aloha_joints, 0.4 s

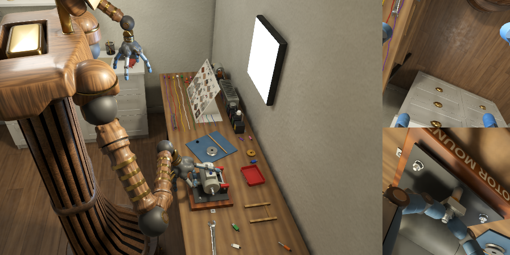R joints 76 47 -136 128 -3 -89 -1, 485 -194 914, 52 -16 -84, 30 95 0, 12, tips 0 -15 163, 126 0 172, 0 16 164, -134 0 168. L joints 107 124 -111 139 100 -52 83, 329 529 1215, 0 0 -100, -49 -87 0, 195, tips 0 110 179, 110 0 179, 0 -110 179, -110 0 179. Torso joints 534. Base. Camera 72 -1170 2166, 28 71 -64, 94 -34 2
[1.865, 2.164, -1.943, 2.428, 1.751, -0.900, 1.448, 1.00, 0.000, 0.110, 0.179, 0.110, 0.000, 0.179, 0.000, -0.110, 0.179, -0.110, 0.000, 0.179, 1.328, 0.824, -2.380, 2.237, -0.047, -1.557, -0.023, 0.06, 0.000, -0.015, 0.163, 0.126, 0.000, 0.172, 0.000, 0.016, 0.164, -0.134, 0.000, 0.168, 0.534, 0.000, 0.000, 0.000]

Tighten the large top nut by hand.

[1.865, 2.164, -1.943, 2.427, 1.752, -0.901, 1.447, 1.00, 0.000, 0.110, 0.179, 0.110, 0.000, 0.179, 0.000, -0.110, 0.179, -0.110, 0.000, 0.179, 1.329, 0.807, -2.372, 2.231, -0.051, -1.579, -0.012, 0.00, 0.000, 0.011, 0.139, 0.117, 0.000, 0.176, 0.000, -0.021, 0.124, -0.126, 0.000, 0.173, 0.534, 0.000, 0.000, 0.000]
